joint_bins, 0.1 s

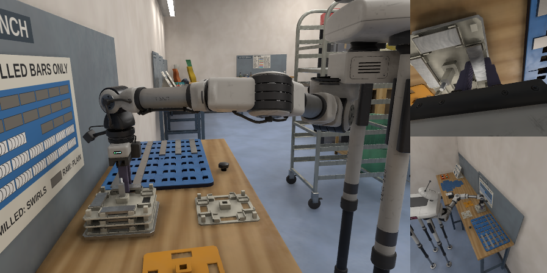R joints -62 105 98 74 73 87 -26, 796 252 72, 0 -1 -100, 25 -97 0, 24. Torso joints 578. Base. Camera 462 926 377, 17 -95 -24, -99 -17 -3

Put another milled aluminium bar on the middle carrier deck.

128 128 128 128 128 128 128 38 128 128 128 128
